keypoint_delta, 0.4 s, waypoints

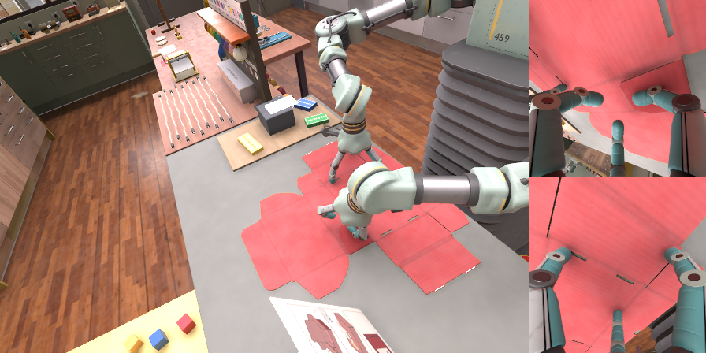R 130 635 644, 0 100 0, 91 0 40, 141, tips 0 -79 146, 68 40 146, -68 39 147. L 63 620 460, -19 88 43, 35 47 -81, 45, tips 0 31 134, 26 -15 132, -27 -15 132. Base. Camera 650, -16 68 72, 97 23 0

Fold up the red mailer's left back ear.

R500514501512501509486500494t500502500i494494503m500494501 L502462477519507458513525474t500500500i500500500m500500500 B500500500
